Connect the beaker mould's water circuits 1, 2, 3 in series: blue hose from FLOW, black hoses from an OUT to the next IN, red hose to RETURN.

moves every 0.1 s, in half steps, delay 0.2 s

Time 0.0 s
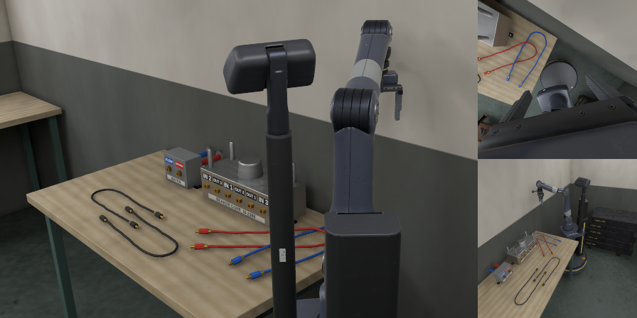C521 R582633639500600499600500492110e555601564

hold
B498501499
B494503496
B488507492
B481511487
B475514483
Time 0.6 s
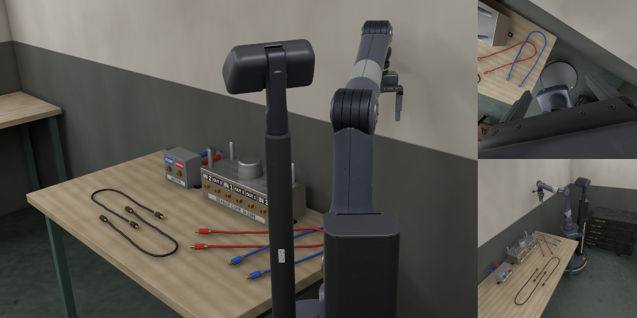C521 R582633638500600499600500491110e554601563

B470516479
B465519476
B460523473
B455526469
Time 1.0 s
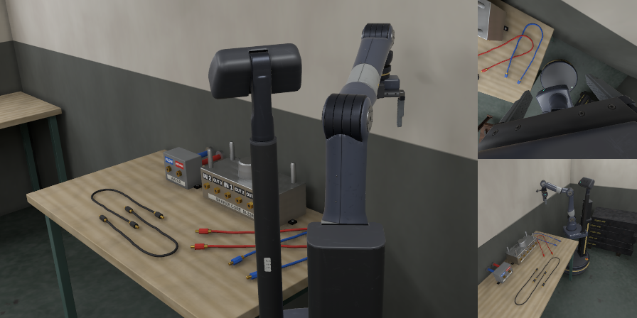C521 R579633622500600499599500485110e547601549

R497498497 B452528467
B449530464
B445532462
B443533460
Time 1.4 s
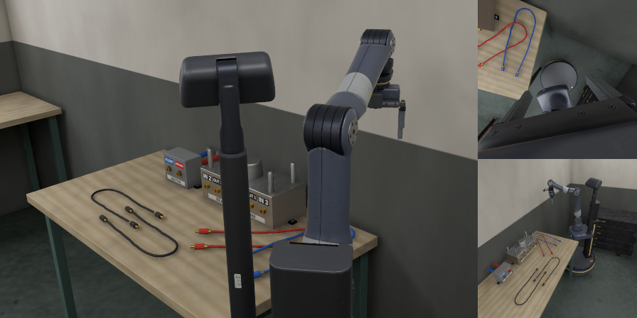C521 R573633599500600499597500475110e533601530

B440535458
B439536457
B438536457
B439536457
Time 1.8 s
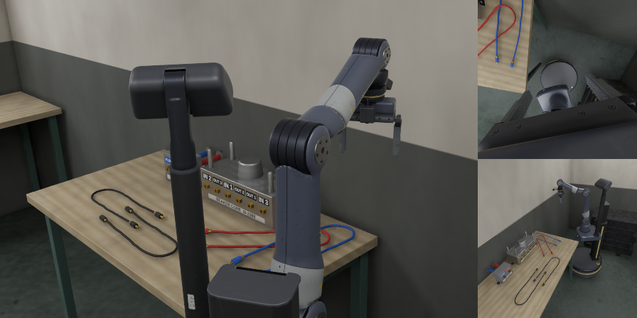C521 R564633575500600499593500464110e520601513

B439536458
B440536458
B442534460
B444533461
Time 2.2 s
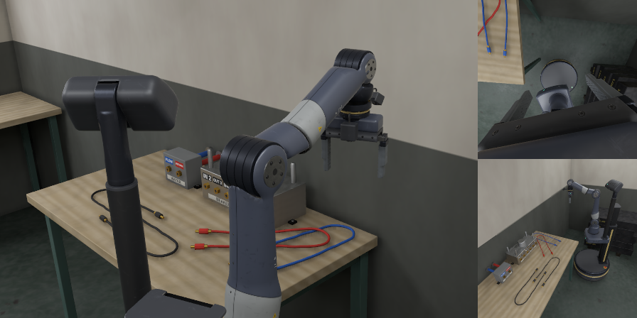C521 R550633547500600499588500452110e498601492

B446531462
B450529465
B453527468
B458524471
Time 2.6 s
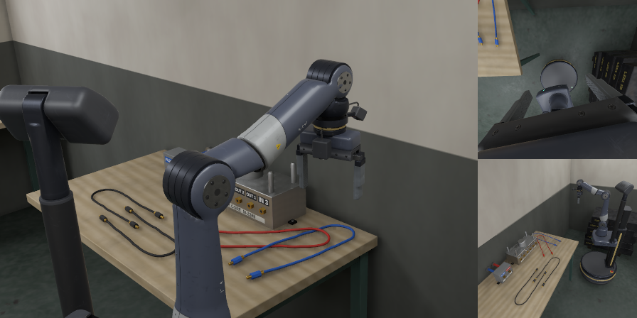C521 R533633522499600499581500441110e470601472

B463521474
B468518478
B473515481
B478512485
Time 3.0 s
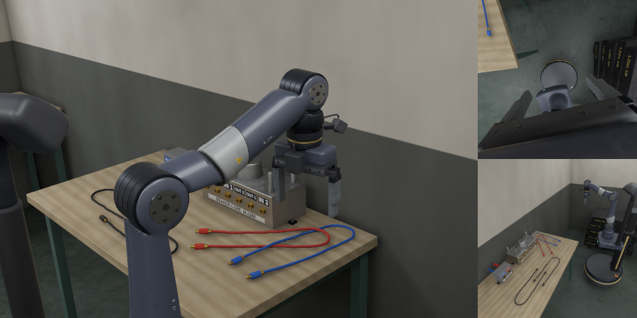C521 R520633508500600500576500435110e454601463

B484508490
B491505494
hold
hold
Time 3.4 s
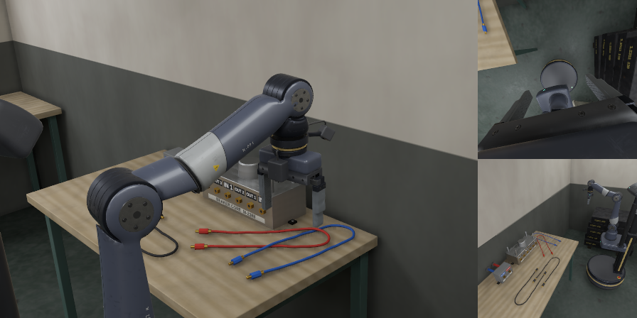C521 R514633502500600500574500432110e447601460

hold
hold
hold
B500502500
B502506500
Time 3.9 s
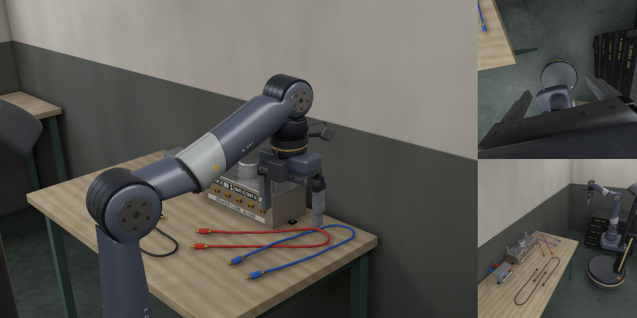C521 R514633502499600499574500432110e447601460

B504511500
B506517500
B507523500
B508528500
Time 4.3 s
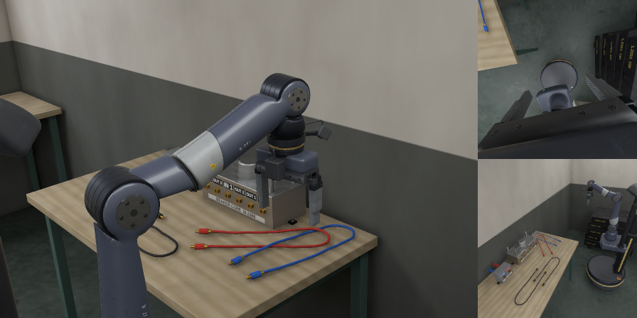C521 R512633506499600500574500432110e444601464

B510533500
B512537500
B514542501
B515547501
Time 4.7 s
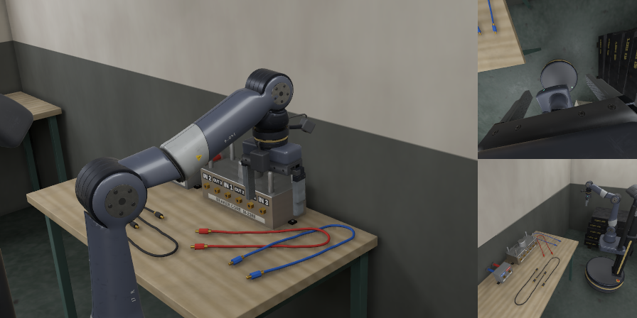C521 R506633517499600500574500432110e439601473

B516551500
B517554500
B519558500
B519560500
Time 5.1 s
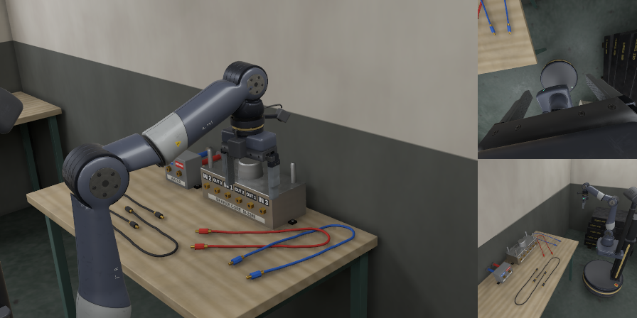C521 R495633536499600500574500432110e428601491

B520564500
B521566501
B521567501
B522569500
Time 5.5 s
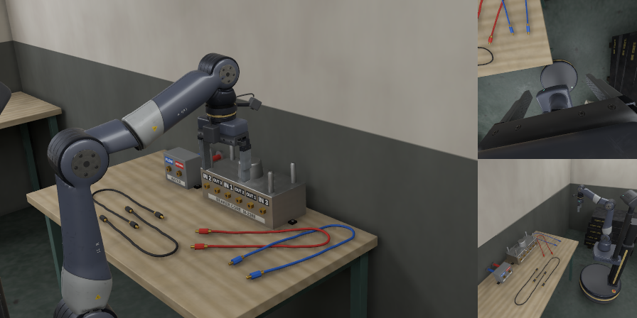C521 R480633561499600499574500432110e414601515

B522568500
B522569501
B522569501
B522569500
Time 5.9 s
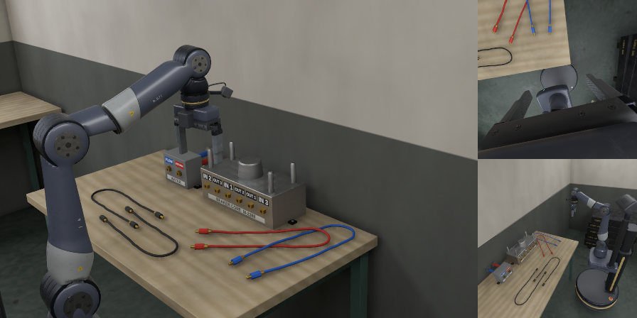C521 R462633592499600499574500433110e395601550

B522568500
B521565501
B520563501
B519561500
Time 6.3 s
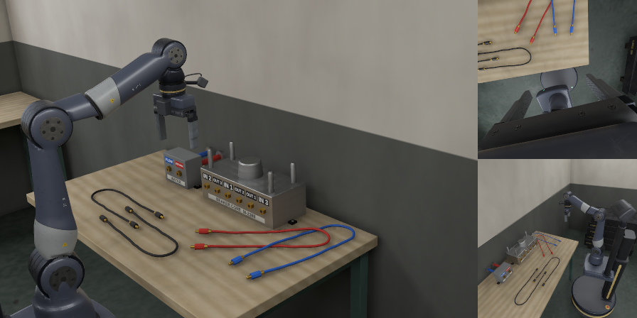C521 R446633620499600499574500433110e379601577

B518559500
B518555500
B517552500
B515548500
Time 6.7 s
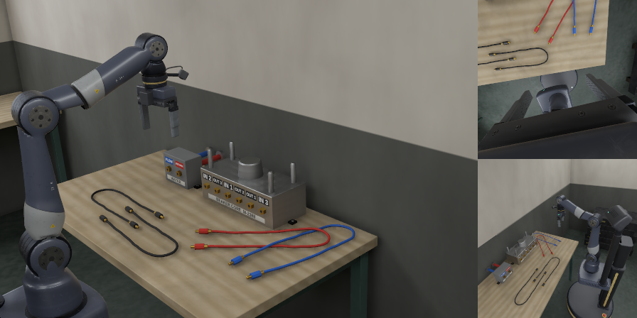C521 R434633641499600499574500433110e368601595

B513543501
B512539501
B511535500
B510530500
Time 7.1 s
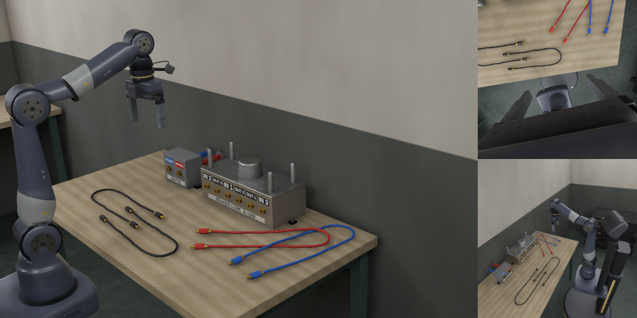C521 R423633659499600499574500433110e357601615

B508524500
B506518500
B504512500
B502507500
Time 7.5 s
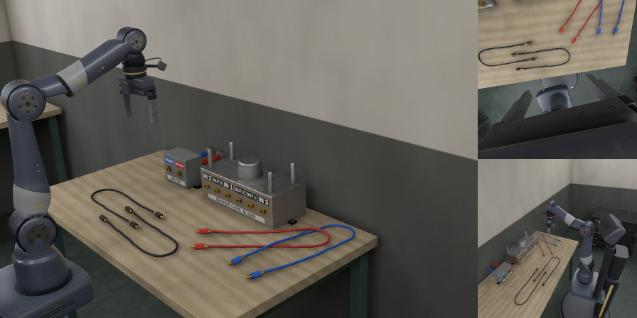C521 R417633671499600499574500433110e350601627

hold
hold
hold
hold
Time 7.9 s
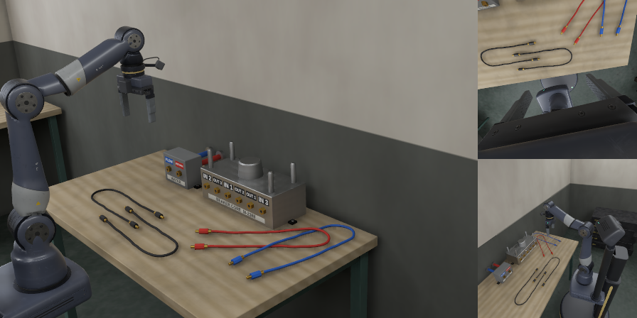C521 R415633673499600499574500433110e348601630

hold
B502499500
B510493499
B520487498
B523486498
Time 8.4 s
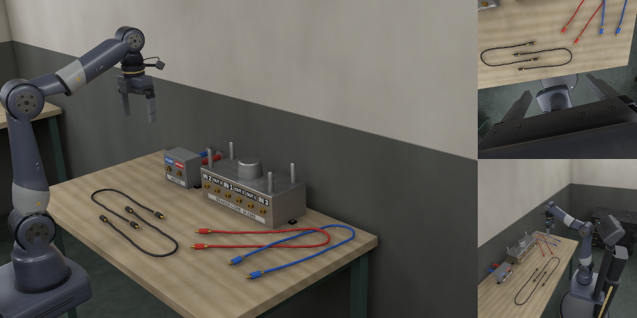C521 R417633673500600500574500433110e350601630

B516491499
hold
hold
hold
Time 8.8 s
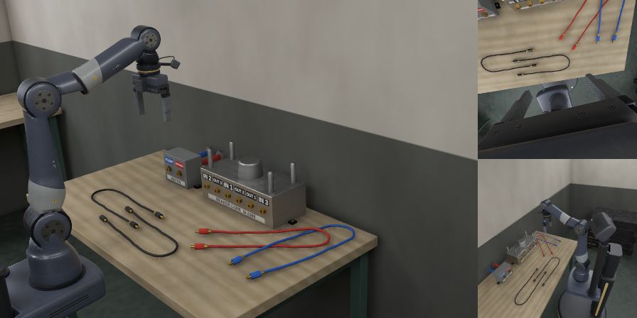C521 R426633676499600499574500433110e358601633

hold
hold
hold
R502502496500500500460
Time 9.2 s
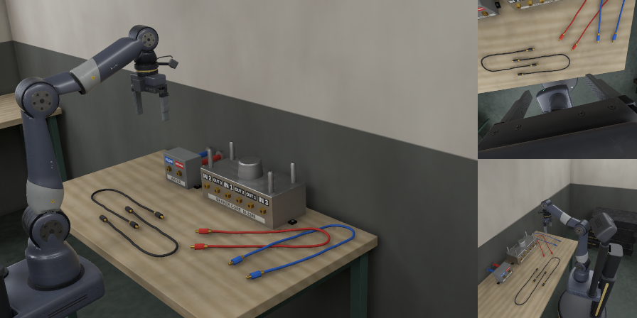C521 R425633675499600499574500433110e357601633

R514516488500502500460
R530532476500510500460
R546550463501528498460
R559564453503546497460
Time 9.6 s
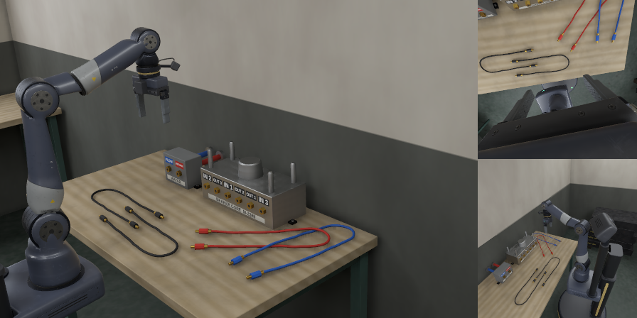C521 R428637673499600499572500430092e358601632

R559564453504560495460
R552556459502570494462
R546550463501574494500
R543548464501572494500
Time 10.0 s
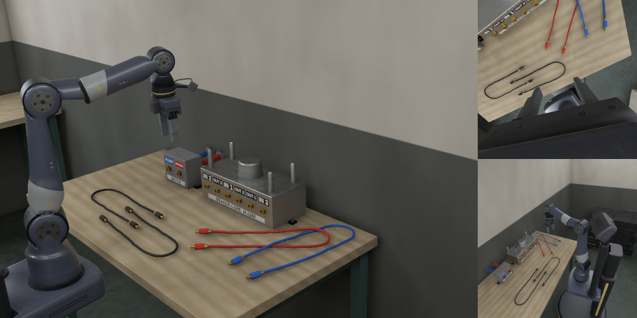C521 R439649664502600501542500409061e360601632

R543548464501572494500
R543548464501574494500
R543548464499574493500
R543548464498574495500
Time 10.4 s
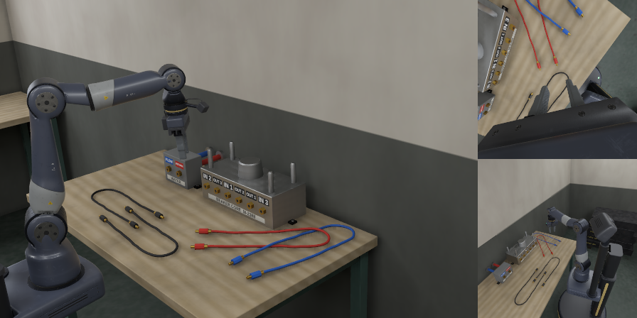C521 R450661655507600499481500402036e365602632

R543546466498574495500
R543548466496574494500
R543548464495574496500
R543548464495574496500
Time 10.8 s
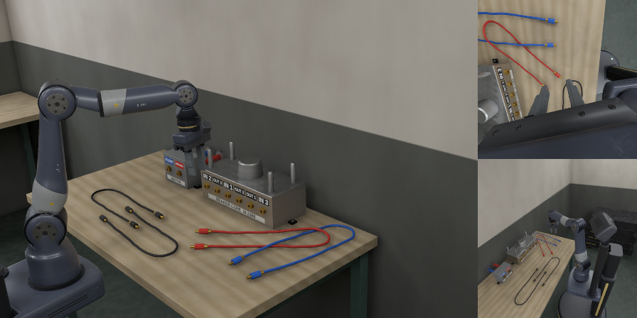C521 R460672648508599492431500428036e373604633

R543546464495574496500
R541546465494574498500
R543548466494574498500
R543548466494572498500
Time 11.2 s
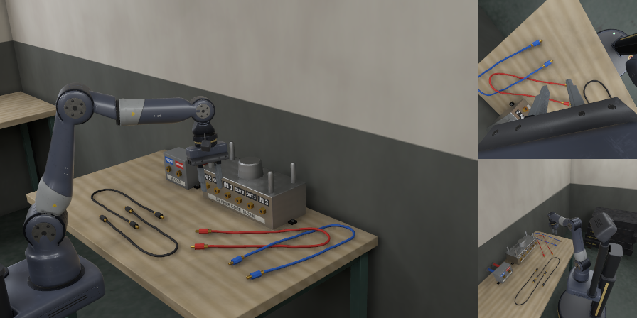C521 R468681641504599485405500469036e382607634

R542548463496574500500
R541548465496574500500
R540550467495574502500
R538552466495572502500
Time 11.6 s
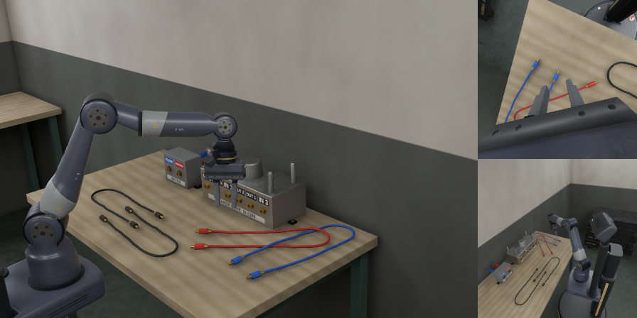C521 R479694632493598481405500532036e401617634

R540560467495572502500
R541568465495572502500
R540580467497560503500
R537588470499544502500
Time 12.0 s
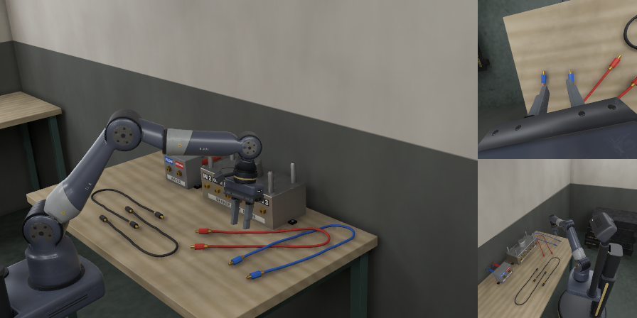C521 R487705626482597483431500572036e413627632

R526576479500524500500
R514554487
R505526493
R501506498
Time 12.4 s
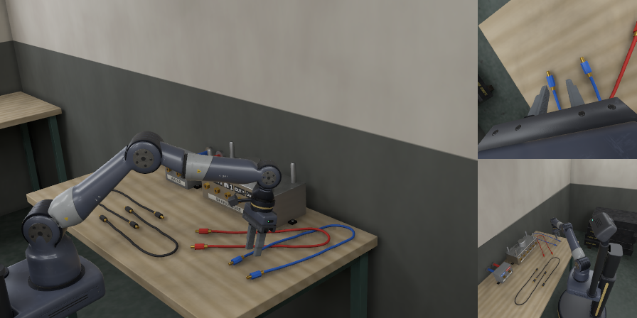C521 R494722621477597488454500589036e425642628

hold
hold
hold
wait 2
R496496500
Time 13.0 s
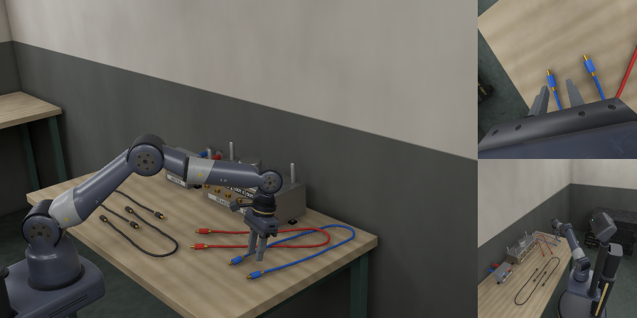C521 R494725620477597488454500589036e426644627

hold
hold
hold
R498520484500500500497
R497542471500498500500
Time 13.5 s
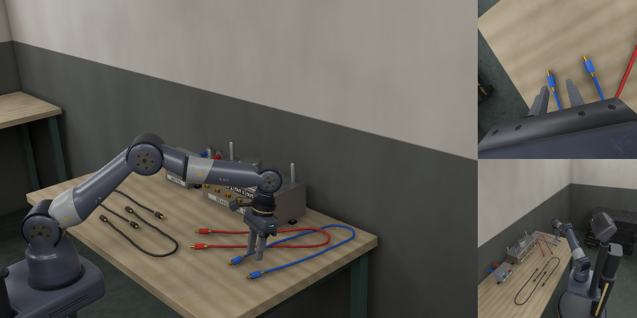C521 R494724620477597488454500589036e426643627

R496550474
R497546486
R498528495
hold
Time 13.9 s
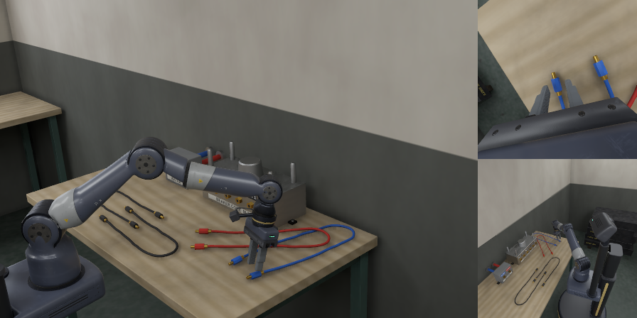C521 R494732616477597488453500588033e428646625

hold
R500498500
hold
hold
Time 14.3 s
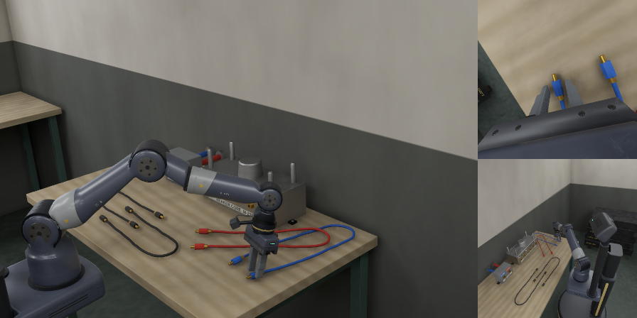C521 R494735615477597488453500588033e428647625

R497502501
R497506501
R499508502
R500508500
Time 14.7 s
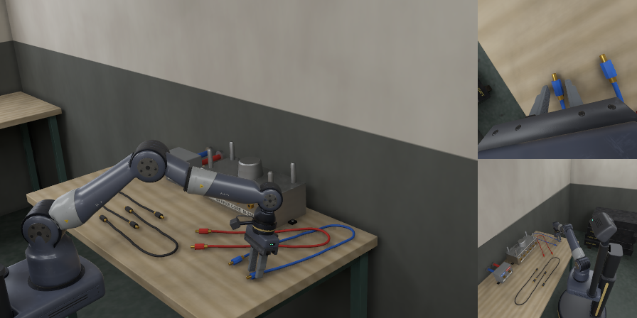C521 R494736615477597488453500588033e428648625

R500508500
R498506499
R498506499
R498498499
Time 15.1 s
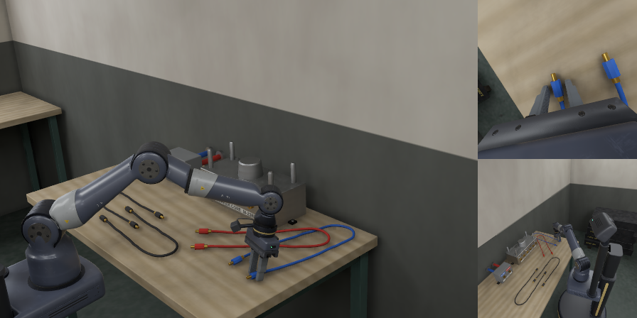C521 R494738615477597488453500588033e429649625

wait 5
R497498501
R499498502500500500467
R499498502
R497498501
hold
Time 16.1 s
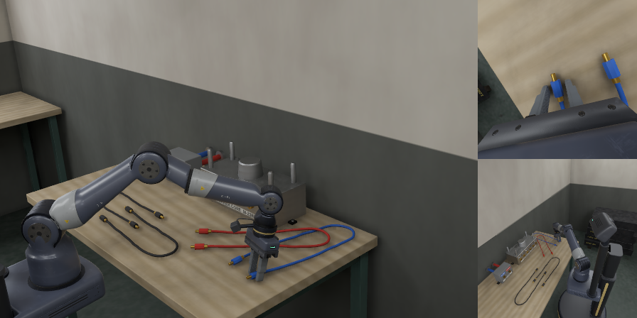C521 R494738615477597488453500588031e429649625

hold
hold
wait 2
R496474505
R489450515498498499500
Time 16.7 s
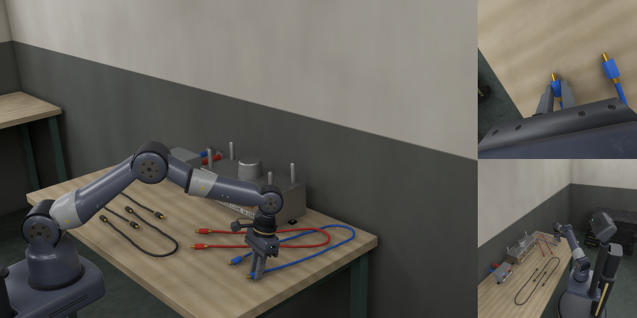C521 R494738616477597488453500588017e429649625

R476432536498494499500
R462430558500488500500
R449448580500478500500
R438474595500466500500
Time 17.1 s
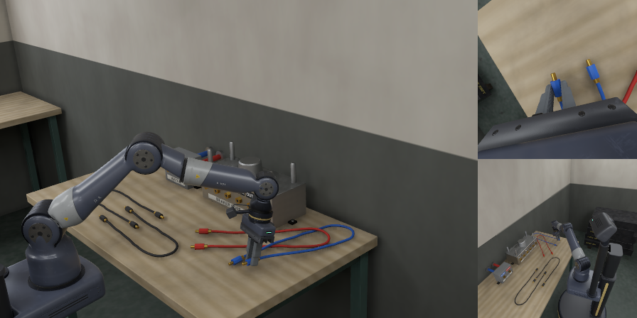C521 R491727621478597486450501587017e425642627

R435490603500452500500
R435496601502442501500
R435498601501436503500
R435498601500430500500
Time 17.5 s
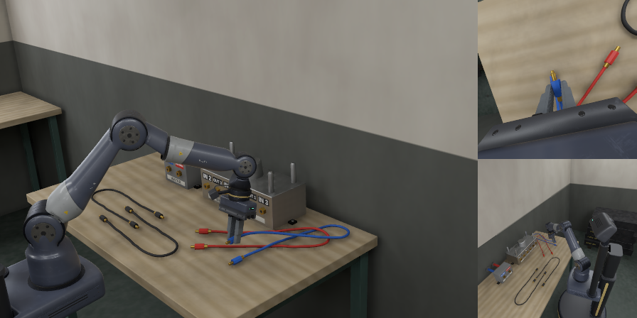C521 R478722642483597480426501568017e414629638

R435498603500428500500
R435498603500428500500
R435498601502428501500
R435498601502428501500
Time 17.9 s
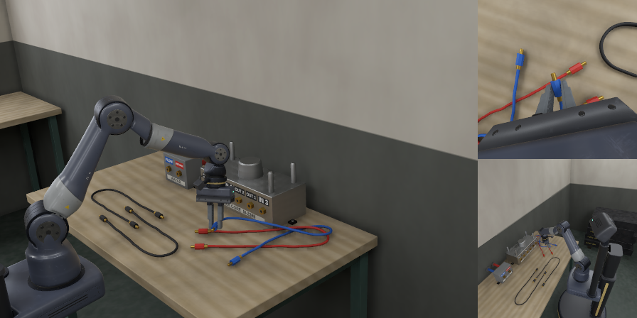C521 R464722664495596474402501521017e402621649

R435498601502428501500
R435498603500428500500
R435498601500428500500
R435500603502428501500
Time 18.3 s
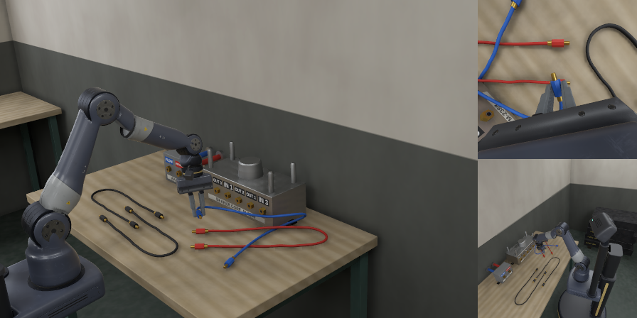C521 R450722687509596475406500466017e390617658

R435498603502428501500
R435498603502428501500
R435498603501428503500
R435498601501426503500
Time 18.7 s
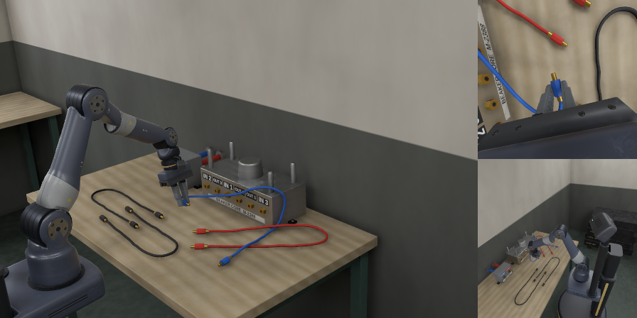C521 R435722710521596484437500422017e381615665

R435498603500426500500
R435498603500428500500
R435498601502428501500
R438498600502428501500
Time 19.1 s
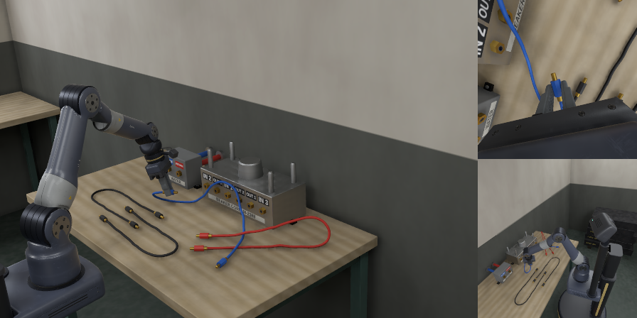C521 R421722732526596496488499401017e373616672

R435498601502432501500
R435498603502436501500
R435498601502448501500
R438498600500458500500
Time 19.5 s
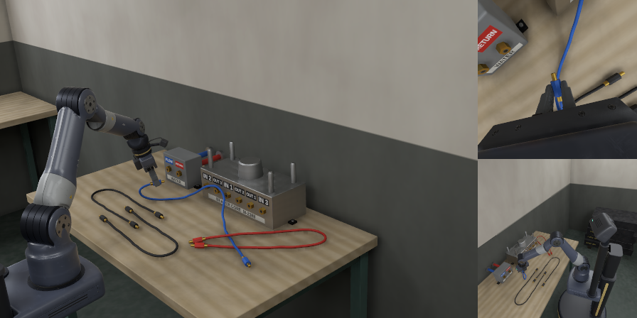C521 R405721758524596512545500411017e367621682

R455504600499470502500
R476508596501482503500
R501512574
R520510545503498499500
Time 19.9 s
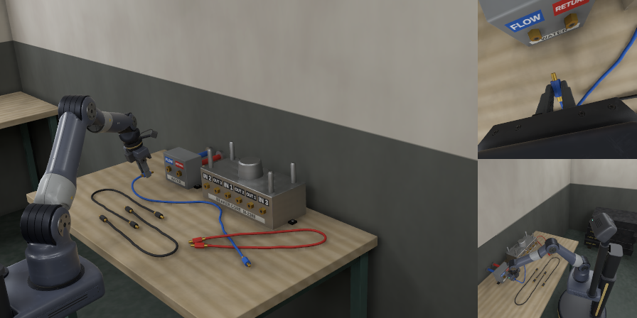C521 R395723780519597516565500424017e365633695

R520506519
R507500503502500501500
hold
hold
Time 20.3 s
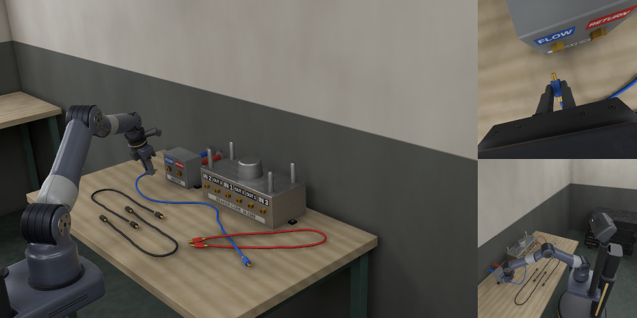C521 R398725787520597517566500425017e367639699

hold
R499498497
hold
R500498496
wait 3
R513498499
R526498500
R530498500
